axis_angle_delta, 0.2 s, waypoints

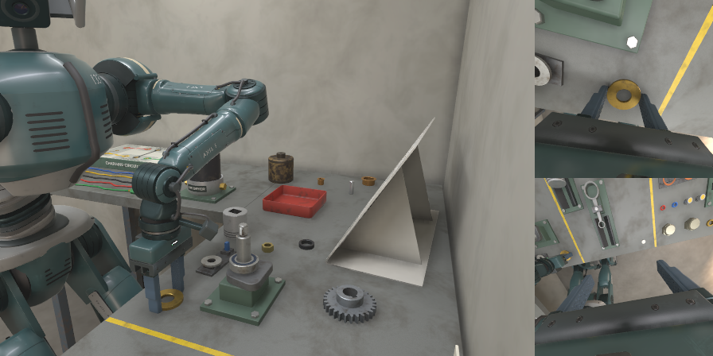R 331 -368 348, 0 0 -100, 0 -100 0, 110. L 327 -42 14, -1 0 -100, 0 -100 0, 56. Base. Camera 709 -505 406, -36 88 -29, 93 38 -1

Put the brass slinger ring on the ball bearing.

right position: 0.0 0.0 0.0
left position: 1.5 0.7 7.6; rotation: 0.40 0.58 -0.71 0.3; gripper: 4.6
base: 0.0 0.0 0.0
